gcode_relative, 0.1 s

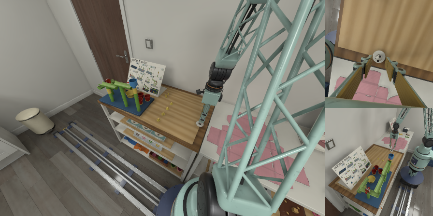R 447 -262 94, 0 0 -100, 73 -68 0, 46. Base. Head -20 43. Camera 58 182 666, 69 -25 -68, -34 -94 0

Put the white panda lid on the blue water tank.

G91 G1 X0.4 Y0.9 Z-7.1
